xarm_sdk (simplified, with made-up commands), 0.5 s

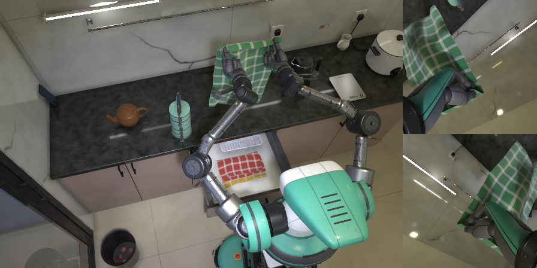R 597 -51 1632, 87 0 50, 50 0 -87, 0, tips 15 41 125, 26 47 125, 6 51 126, -10 43 56, -22 42 51. L 596 149 1633, 86 -1 50, -50 0 86, 0, tips 18 -41 125, 21 -53 126, 6 -47 125, -10 -43 56, -22 -42 51. Base. Camera -264 460 2518, 50 -12 -85, -25 -97 -1
right.set_servo_cartesian([596.7, -51.3, 1631.7, -60.1, 0.0, -89.9])
right.set_gripper_position(0)
right.move_thumb(14.8, 40.8, 125.4)
right.move_index(25.5, 47.3, 124.7)
right.move_middle(6.1, 50.7, 125.7)
right.move_ring(-9.9, 43.2, 56.1)
right.move_little(-21.9, 41.9, 51.2)
left.set_servo_cartesian([596.3, 149.1, 1632.6, 59.7, -0.1, 89.6])
left.set_gripper_position(0)
left.move_thumb(17.9, -41.2, 124.7)
left.move_index(20.7, -53.0, 126.1)
left.move_middle(6.0, -46.6, 125.4)
left.move_ring(-9.7, -43.1, 55.8)
left.move_little(-21.8, -41.5, 50.9)
base.move(0.0, 0.0, 0.0)

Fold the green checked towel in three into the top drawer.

right.set_servo_cartesian([595.5, -53.2, 1616.5, -60.9, 0.0, -89.9])
right.move_thumb(18.1, 72.2, 109.8)
right.move_index(18.9, 34.8, 119.2)
right.move_middle(4.9, 37.2, 116.8)
right.move_ring(-10.3, 42.7, 55.6)
right.move_little(-21.3, 41.0, 51.4)
left.set_servo_cartesian([595.5, 147.4, 1617.5, 60.4, -0.1, 89.6])
left.move_thumb(18.7, -70.6, 110.4)
left.move_index(19.3, -36.5, 119.6)
left.move_middle(4.2, -32.8, 116.7)
left.move_ring(-9.8, -43.4, 55.6)
left.move_little(-21.5, -41.5, 50.9)
base.move(0.0, -0.2, 0.0)
